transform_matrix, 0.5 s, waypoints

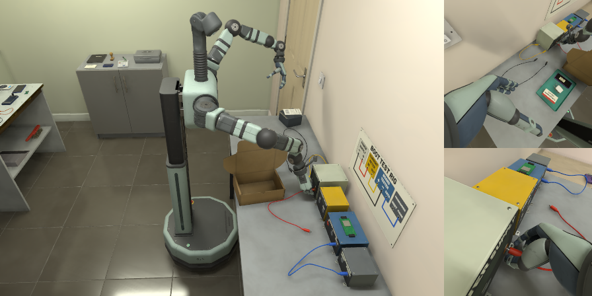R 595 -312 48, 53 24 -81, -6 -95 -32, 14, tips 12 21 104, 13 58 105, 5 36 62, -8 34 55. L 473 250 372, -61 -42 -67, -79 23 57, 81, tips 13 10 103, 18 -89 104, 3 -89 105, -11 -90 102. Base. Camera 109 -1403 1150, 3 80 -60, 100 -4 -1
right matrix: 0.847 -0.057 0.528 0.595 -0.217 -0.945 0.245 -0.312 0.485 -0.322 -0.813 0.048; gripper: 0.014; thumb: 0.012 0.021 0.104; index: 0.013 0.058 0.105; middle: 0.005 0.036 0.062; ring: -0.008 0.034 0.055
left matrix: 0.085 -0.789 -0.608 0.473 -0.880 0.228 -0.418 0.250 0.468 0.570 -0.675 0.372; gripper: 0.081; thumb: 0.013 0.010 0.103; index: 0.018 -0.089 0.104; middle: 0.003 -0.089 0.105; ring: -0.011 -0.090 0.102
base: 0.000 0.000 0.000

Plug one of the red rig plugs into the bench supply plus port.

right matrix: 0.852 -0.011 0.524 0.583 -0.182 -0.943 0.277 -0.305 0.491 -0.331 -0.805 0.061
left matrix: 0.085 -0.789 -0.609 0.473 -0.880 0.227 -0.418 0.250 0.468 0.571 -0.675 0.372
